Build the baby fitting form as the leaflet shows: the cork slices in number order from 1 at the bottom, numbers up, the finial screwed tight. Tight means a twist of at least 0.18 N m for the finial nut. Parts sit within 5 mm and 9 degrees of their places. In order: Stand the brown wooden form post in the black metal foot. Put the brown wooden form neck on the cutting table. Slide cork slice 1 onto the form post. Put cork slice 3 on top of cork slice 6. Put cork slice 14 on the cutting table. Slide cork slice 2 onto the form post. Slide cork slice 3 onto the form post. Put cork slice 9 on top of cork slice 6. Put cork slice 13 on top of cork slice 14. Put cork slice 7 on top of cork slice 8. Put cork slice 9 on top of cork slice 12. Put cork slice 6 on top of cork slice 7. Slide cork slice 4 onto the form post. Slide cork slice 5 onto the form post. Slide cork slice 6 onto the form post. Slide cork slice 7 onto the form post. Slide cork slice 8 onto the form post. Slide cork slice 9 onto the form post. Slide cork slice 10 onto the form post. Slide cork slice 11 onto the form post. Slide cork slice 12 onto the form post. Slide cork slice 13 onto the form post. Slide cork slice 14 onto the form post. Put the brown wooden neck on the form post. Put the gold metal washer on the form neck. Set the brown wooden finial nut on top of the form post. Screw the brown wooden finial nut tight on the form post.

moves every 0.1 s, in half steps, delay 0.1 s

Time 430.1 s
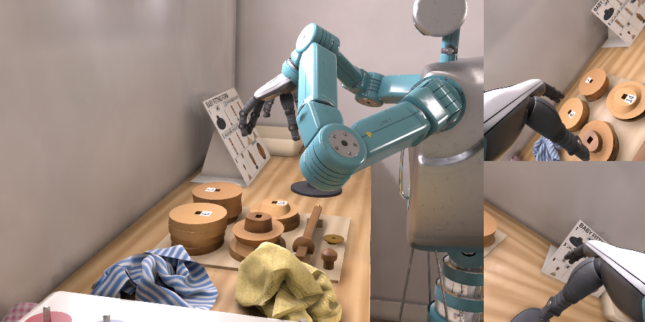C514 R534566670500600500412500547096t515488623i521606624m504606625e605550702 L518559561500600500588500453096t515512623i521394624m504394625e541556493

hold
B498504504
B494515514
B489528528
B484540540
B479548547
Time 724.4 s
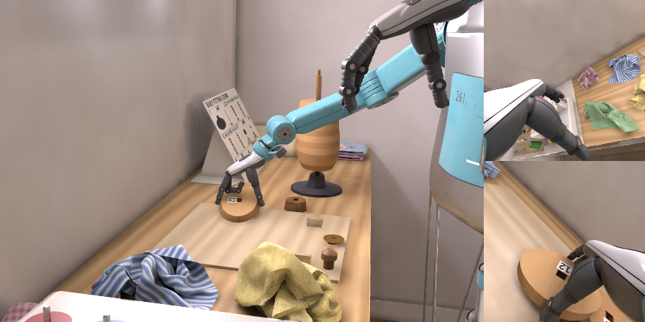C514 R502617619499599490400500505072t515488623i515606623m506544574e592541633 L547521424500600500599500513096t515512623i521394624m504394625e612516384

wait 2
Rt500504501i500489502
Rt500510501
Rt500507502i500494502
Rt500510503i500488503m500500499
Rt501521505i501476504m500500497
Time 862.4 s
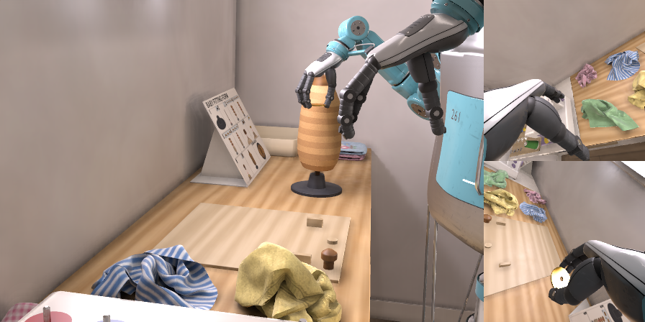C514 R553550633497600500408497462043t515517624i521574625m504575625e630547639 L547530424500600500599500513096t515512623i521394624m504394625e612524383

R521426581501522498500e497444527
R521426581501522498500e500442524
R523426582502522501500e495440522
R522430584502522501500e498440519
R517438584503520499500e488444517
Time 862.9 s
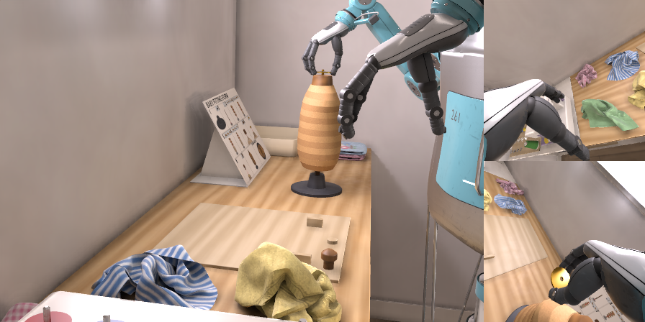C514 R559529655497600500402497481043t515517624i521574625m504575625e628534645 L547530424500600500599500513096t515512623i521394624m504394625e612524383

R515456581501514498500e479456513
R510474577500510500500
R508490567
R504498554503502499500
R503502537
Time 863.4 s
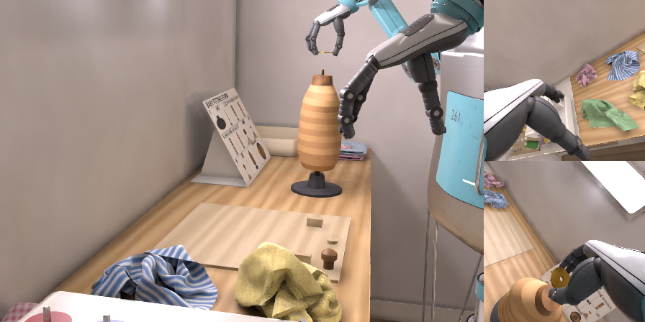C514 R562519675497600500400497492043t515517624i521574625m504575625e624523648 L547530424500600500599500513096t515512623i521394624m504394625e612524383

R501502522
R500500511
R500500504
hold
hold
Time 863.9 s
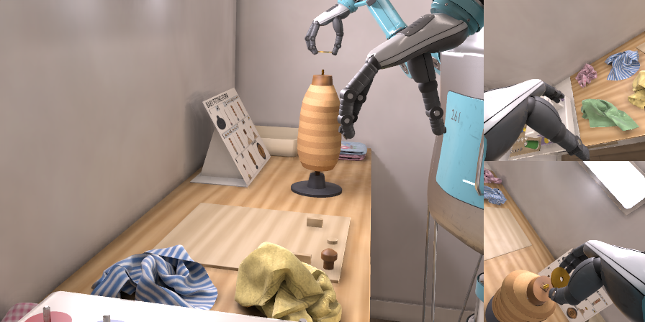C514 R563519680497600501400497492043t515517624i521574625m504575625e622521649 L547530424500600500599500513096t515512623i521394624m504394625e612524383

R500526500
R500550500502500501500
R500556500
R501546498
R499528497
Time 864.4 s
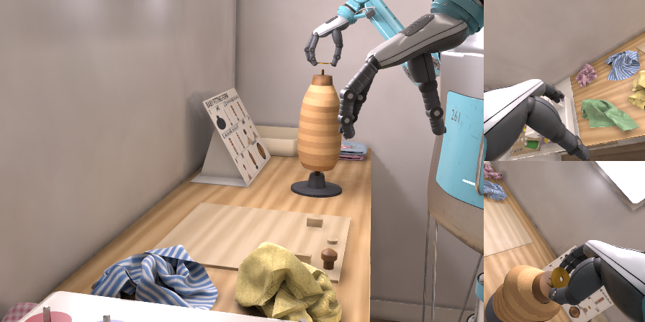C514 R563528680497600502400497493043t515517624i521574625m504575625e626526647 L548530424500600500599500513096t515512623i521394624m504394625e612524383

hold
R500500500
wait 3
R500500500
R500502500
R500504500
R500504500
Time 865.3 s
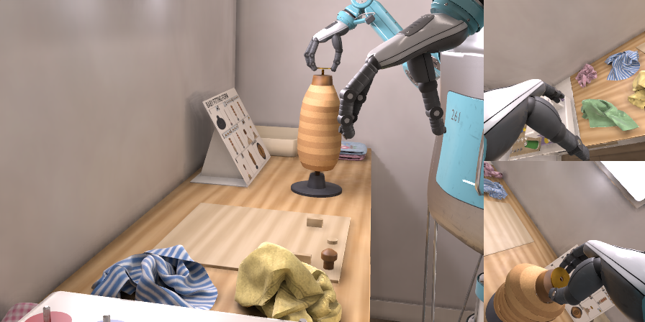C514 R562531680497600502400497492043t515517624i521574625m504575625e627528647 L547530424500600500599500513096t515512623i521394624m504394625e612524383

R500504500
R500504500
R500506500
R500508500
R500508500
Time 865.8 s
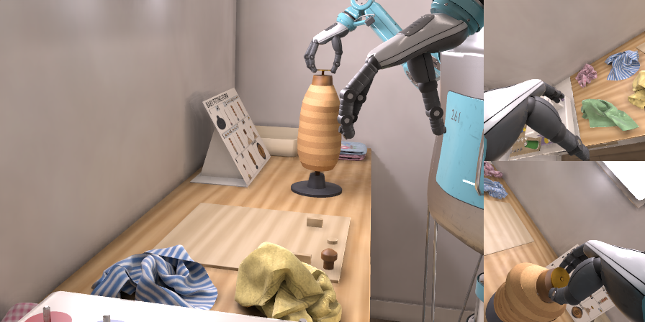C514 R562532680497600502400497493043t515517624i521574625m504575625e628529647 L547530424500600500599500513096t515512623i521394624m504394625e612524383

R500508500
R500508500
hold
hold
Rt500504500i500498500
Rt500501500i500499500m500499500
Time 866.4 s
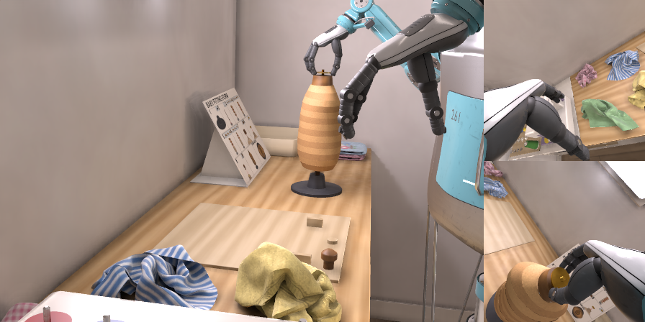C514 R562534680497600502400497492043t515517624i521574625m504575625e628530646 L547530424500600500599500513096t515512623i521394624m504394625e612524383

Rt500499500i500501500m500501500
Rt500499500m500502500
Rt500498500i500502500m500503500
Rt500497500i500503500m500503500
Rt500494500i500506500m500507500
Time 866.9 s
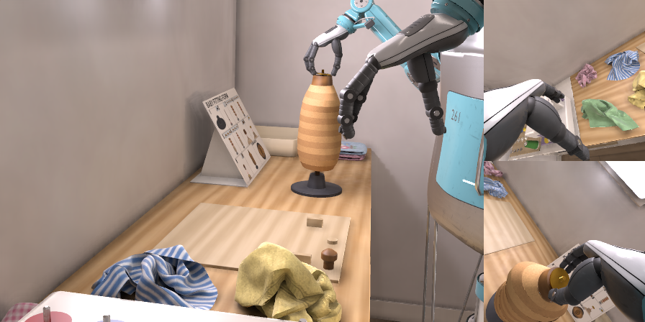C514 R562534680497600502400497492046t515515624i522576625m504576625e628530646 L547530424500600500599500513096t515512623i521394624m504394625e612524383

Rt500494500i500508500m500510500
Ri500507500m500508500
Rm500504500
Rm501500500
Rm500499500
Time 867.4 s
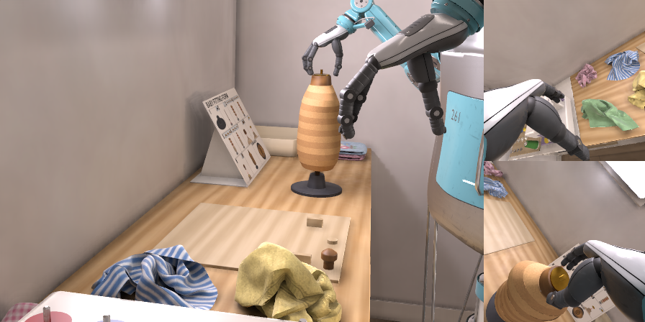C514 R562534680497600502400497492061t515509624i522584625m504586625e628530646 L547530424500600500599500513096t515512623i521394624m504394625e612524383

hold
R500498500
R501492498
R501470487e498486504
R501450468e498480505
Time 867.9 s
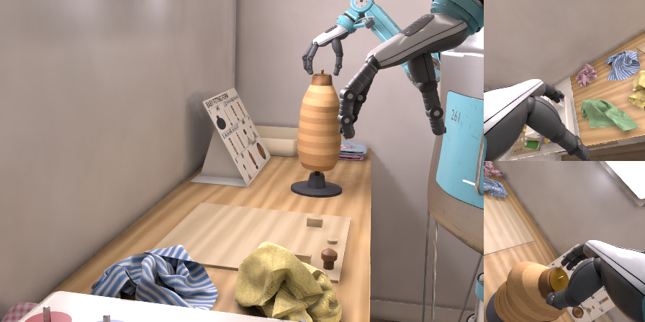C514 R563533680497600502400497493062t515508624i522585625m504585625e628530646 L547530424500600500599500513096t515512623i521394624m504394625e612524383

R502458435
R505482406497500501500
R499506394493496501500
R492524396488490501500
R479540403484484502500
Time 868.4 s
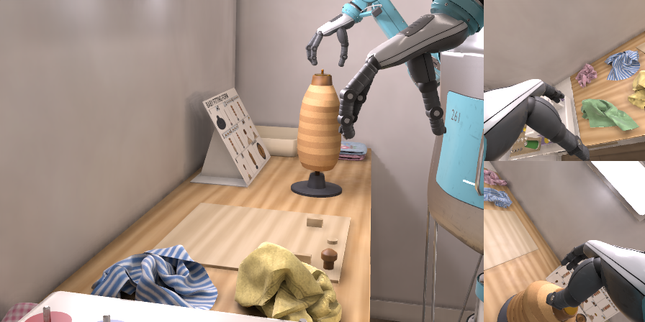C514 R563526662496600501400496492062t515508624i522585625m504585625e631532645 L548530423500600500599500513096t515512623i521394624m504394625e612524383

R472552409480480500500e512528488
R470556410478478501500e512526488
R472558411478480501500e512524488
R472558411479482502500
R472558411481482503500
